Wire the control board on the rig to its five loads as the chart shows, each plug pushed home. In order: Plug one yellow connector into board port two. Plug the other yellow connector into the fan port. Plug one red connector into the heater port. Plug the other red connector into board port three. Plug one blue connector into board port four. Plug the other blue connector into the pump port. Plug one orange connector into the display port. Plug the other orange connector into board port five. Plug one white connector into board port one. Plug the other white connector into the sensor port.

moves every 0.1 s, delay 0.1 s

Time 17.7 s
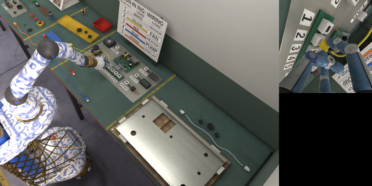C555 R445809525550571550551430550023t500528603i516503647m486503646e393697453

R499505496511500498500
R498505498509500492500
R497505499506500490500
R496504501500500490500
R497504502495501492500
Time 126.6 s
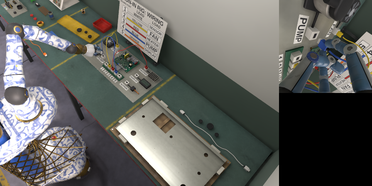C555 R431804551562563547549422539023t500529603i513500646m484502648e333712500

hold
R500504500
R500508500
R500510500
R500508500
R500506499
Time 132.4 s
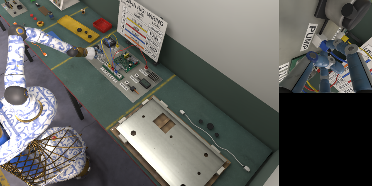C555 R430811550562563547549423540023t500529603i513503646m484505648e333717503

hold
R501500500
R501497500
hold
R501498500
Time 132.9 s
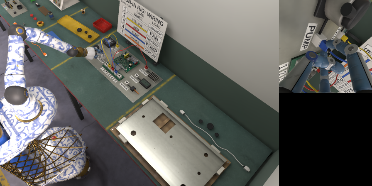C555 R431810550562563547549422540023t500529603i513502646m484503648e333717503

hold
R500499500
Ri501503499m497503500
Ri508505499m490506500
Ri508505499m492506499
Ri508505498m491506499
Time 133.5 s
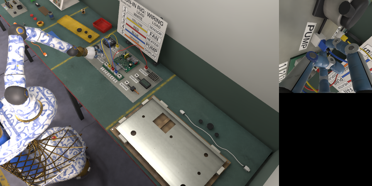C555 R431810551561563547549423540026t500529603i515502645m481504647e334716502

Rt500500499i503504501m499503500
Rt500500498i498503502m503502500
Ri496503502m505502500
Ri495502501
Rt500500501
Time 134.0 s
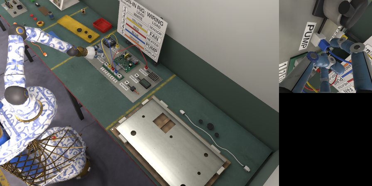C555 R431810551562563547549423540034t500529601i520508646m478510647e334716502

Rm501501500
hold
hold
R494494495
R488488491499499500500
R483480487495498498500
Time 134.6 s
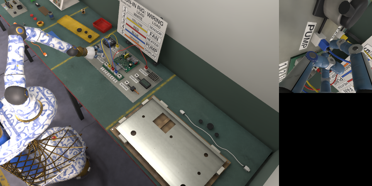C555 R430809550561563547549423540031t500529602i517510646m480511647e333716502

R482475486490497496500
R483472487486496495500
R485472490483495495500
R487473492482494495500
R486473494483494495500
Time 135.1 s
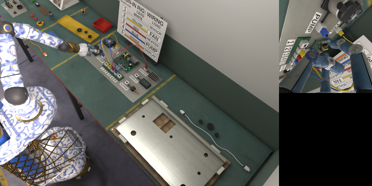C555 R422798544563566541542427554031t500529602i517510646m480511647e326702492

R481477497483495496500
R478482499484495497500
R482488500488496498500
R488494501492497498500e504492491
R494498501e504497496
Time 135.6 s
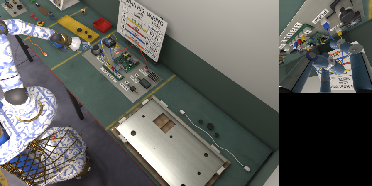C555 R412786541564572527530444577031t500529602i517510646m480511647e327690480

R498499500498500500500e502499498
R500499500e501500500
Re501500500
hold
hold
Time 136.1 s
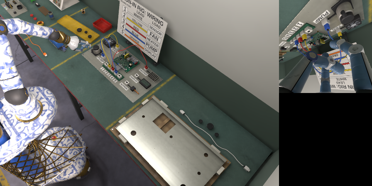C555 R410785541565572524529447580031t500529602i517510646m480511647e327689479

B500506500
B500515500
B500526500
B500535500
B500540500
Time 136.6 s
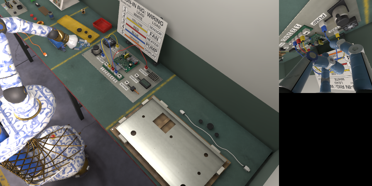C555 R407785546564572524529447580031t500528602i517510646m480511647e324689483

B500542500
B500540499
B500536499
B500527500
B500517500
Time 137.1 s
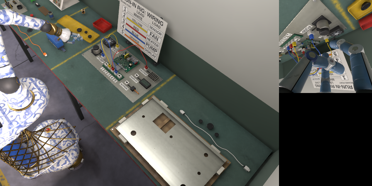C555 R393786561565572524529447580031t500529602i517510646m480511647e310689498

hold
hold
hold
hold
hold
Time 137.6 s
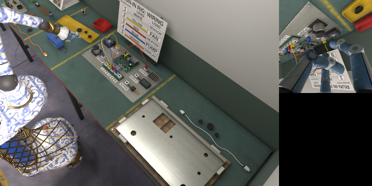C555 R390785564565572524529447580031t500529602i517510646m480511647e307689501

hold
R495499500497499500500
R488498501493497499500
R479498503489495498500
R472498505485494498500
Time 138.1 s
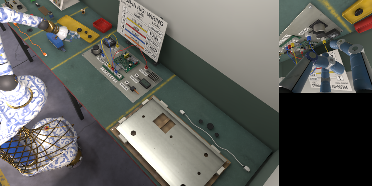C555 R388785564565573522527451583031t500529602i517510646m480511647e307688500

R469499506483494499500
R469501505482494499500
R469502505482493500500
R468501506482493500500
R468501506483493501500
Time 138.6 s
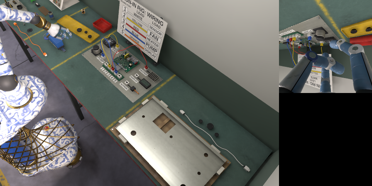C555 R372785566565576508516477596031t500528602i517510646m480511647e306689501

R468502506483493501500
R469502506482493502500
R469502506482493502500
R469502506483494503500
R469502506483493503500
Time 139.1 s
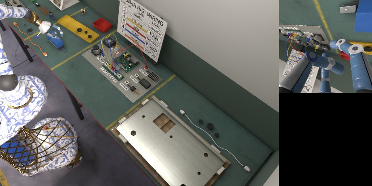C555 R355786569563577492502509600031t500529602i517510646m480511647e303694506

R470501506483493504500
R469502506483493504500
R470502506483493505500
R469502506484493506500
R469502506484493506500
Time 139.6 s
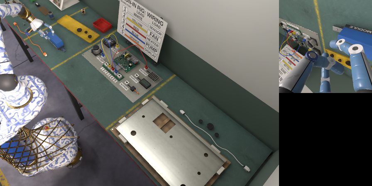C555 R339787571560576476488538592031t500529602i517510646m480511647e301702513

R469503505484494506500
R469503505484494506500
R469504505484493507500
R470508503484493508500
R473513501484493508500
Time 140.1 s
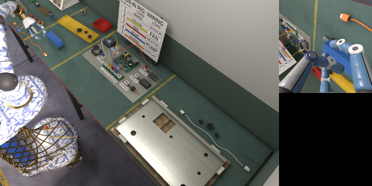C555 R322788573555574461472560574031t500528602i517510646m480511647e298715522

R482520497485494509500
R492526492486494509500
R504531487489495507500
R511533484493497505500
R512527487497499502500
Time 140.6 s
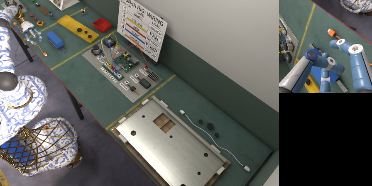C555 R314797571550570449455571554031t500529602i517510646m480511647e298727528

R508518491499500501500
R504508496
hold
R500500500
R500500500
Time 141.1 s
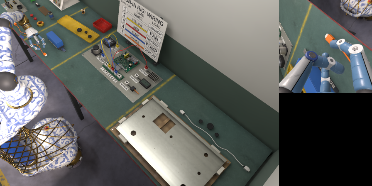C555 R318808566549569446452572550031t500529602i517510646m480511647e300727528

Ri502501500m502499500
hold
hold
hold
hold
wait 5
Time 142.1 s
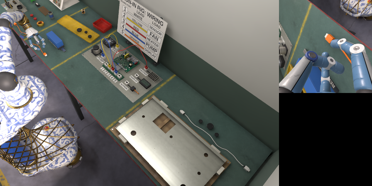C555 R318808566548569447452572550031t500528602i518511646m482510647e300727528

R503510491500499500500
R506519484500498500500
R507519485
R506514491
R504509495500500500500
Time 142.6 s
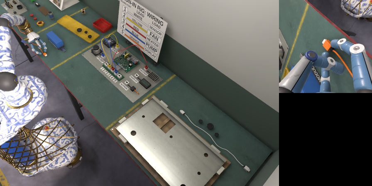C555 R320814561550569447452572549031t500529602i518511646m482510647e300726527

R502505497
hold
R501500500
hold
hold
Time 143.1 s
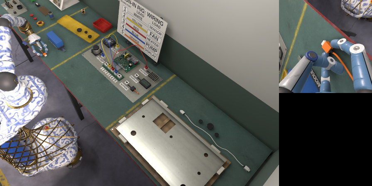C555 R321816560550569447452572549031t500529602i518511646m482510647e300726527

Ri492495500m508495500
Ri490494500m511494499
Ri490494499m511494498
Ri488495497m513494496
Ri484496495m516495494
Rm515497495
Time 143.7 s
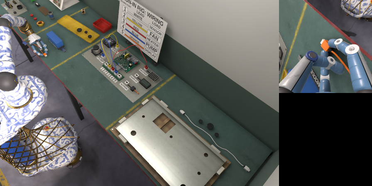C555 R321816560549569447452572549025t500529602i516506648m485505648e300726527

Rm515498495
hold
hold
Ri480493490m520493490
hold
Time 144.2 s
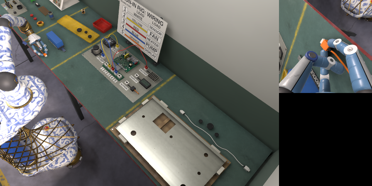C555 R321816560549569447452572549024t500528602i515505649m485505649e300726527

hold
Ri480496491m519497491
Ri480497491
hold
hold
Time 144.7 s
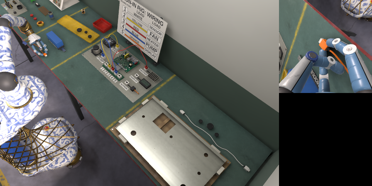C555 R321816560549569447452572549023t500528602i515502649m485501648e300726527

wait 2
R500491499
R501479498
R507465493502503501500
R514457487505507502500
R520454480507510503500
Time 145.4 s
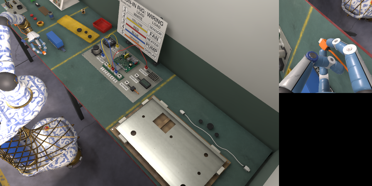C555 R322808559548570448452571551023t500528602i515502649m485501648e302719525

R525457474507511503500
R529464470507511503500e517456466
R533471467507511503500
R536478464507511503500
R538485461507511502500
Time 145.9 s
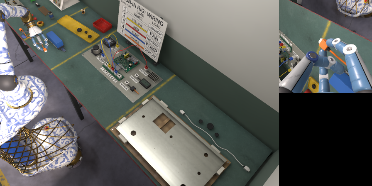C555 R333790548536579450458562567023t500529602i515502649m485501648e311695508

R538490460507511502500
R538493460507511502500
R539494460507511502500
R539494460507511502500
R538494460507510501500
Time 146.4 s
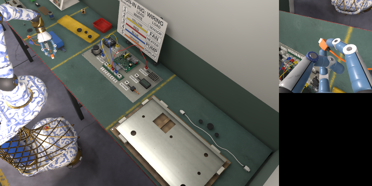C555 R353784528524586455470550581023t500528602i515502649m485501648e321681490

R538494461507510500500
R538495461507510500500
R538495460507510500500
R539495460508509500500
R539494461508509499500
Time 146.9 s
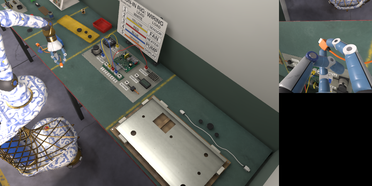C555 R375781505513593465488537592023t500529602i515502649m485501648e326675474

R540494463508509499500
R541495465507509499500
R544495467508509498500
R546495469508509498500
R547496471508509497500
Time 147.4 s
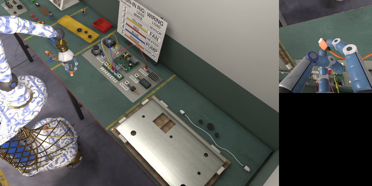C555 R397778486509597478504522597023t500529602i515502649m485501648e331674466

R548496473508509497500
R548496474509508496500
R548496474510508496500
R548496474510508496500e528510503
R549496474510509495500
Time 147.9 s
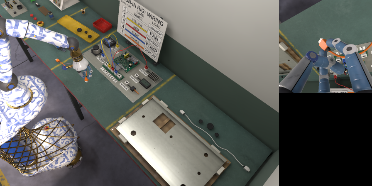C555 R421776472511599492520506598023t500529602i515502649m485501648e343677467

R549496475511509495500
R549496476511508495500
R550498481511508495500
R551500490512508494500
R550504505513508494500
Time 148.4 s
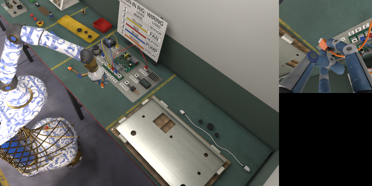C555 R448775460517598508535486593023t500529602i515502649m485501648e361685465

R547507520513508494500
R540509534513509493500
R534511542513509493500
R530512545514508494500
R530513546514508494500
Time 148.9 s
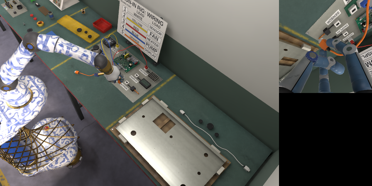C555 R471778471530592526546463581023t500529602i515502649m485501648e375696463

R529513546514508494500
R528514546514508494500e515520509
R527520544514507494500e516522508
R525527541514507494500e517525504
R519536532512506495500
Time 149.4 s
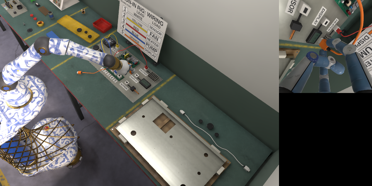C555 R486786493542581541551441563023t500529602i515502649m485501648e383707467

R512541523508504497500
R507534515
R503523510
R500511506
hold
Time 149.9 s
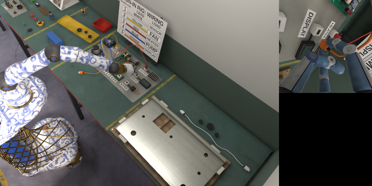C555 R493802504548574547552432552023t500528602i515502649m485501648e391719467

hold
hold
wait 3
R499500501
hold
hold
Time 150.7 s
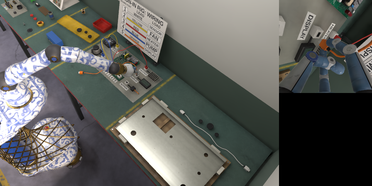C555 R493803504548573548552432552023t500529602i515502649m485501648e391719467

hold
hold
R500504502501500500500
R500509503
R500510502501500499500
R500508501
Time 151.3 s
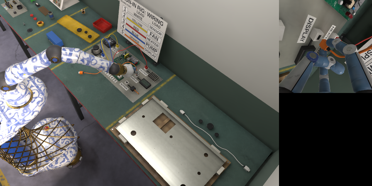C555 R493805505548573548552432551023t500529602i515502649m485501648e391720467

R500506500
R500505500
hold
hold
hold
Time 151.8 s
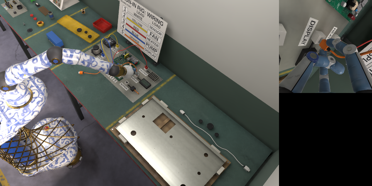C555 R493808506549572549551431551023t500528602i515502649m486501648e392721466

R499503501497500498500
R499505502493500496500
R501504503493500501500
R503503502496500508500
R504503500500501510500
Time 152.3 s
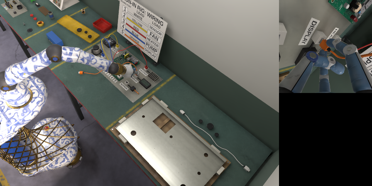C555 R493808506549575544551434556023t500529602i515503649m485502648e391721469

R503504498505501508500
R502505497509501503500
R500507496511500498500
R498507497509500493500
R496507498505500490500e501492478
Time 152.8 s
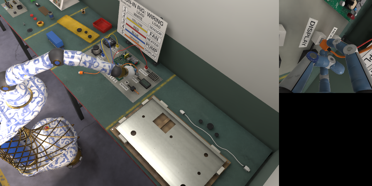C555 R494808505545573551555432548023t500528602i515503649m486502648e394725466

R496506500499500490500e498491488
R497505502494500493500
R500504504491500498500
R502503505489501503500
R504502504491501508500
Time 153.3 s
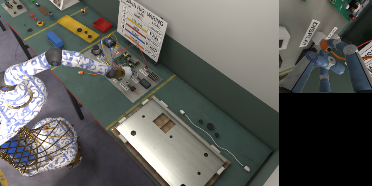C555 R492809505554569549546428551023t500529602i515503649m486503648e392720462

R505503503494501510500
R503504500501500506500
R500506498506500500500
R499505497506500498500
hold
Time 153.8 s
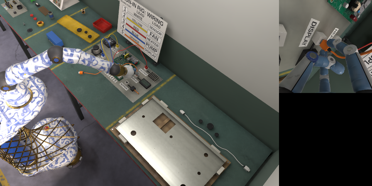C555 R493809505548573548551432552023t500528602i514504649m485503648e392723468

hold
hold
R500504502498500498500
R499504502495500497500
R501503502494501502500
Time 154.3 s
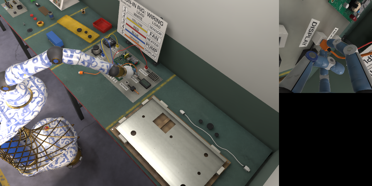C555 R493809506550572548550431552023t500529602i514504649m485503648e392722466

R503503502495501508500
R503503501498500509500
R502504499502500506500
R501505498507501501500
R499506498509500496500
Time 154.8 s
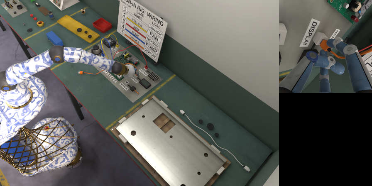C555 R493809506544577546556437554023t500529602i515503649m485503648e393725471

R498507497508500492500
R497507498506500490500
R497506499502500492500
R498505501498500496500
R501503503494500502500
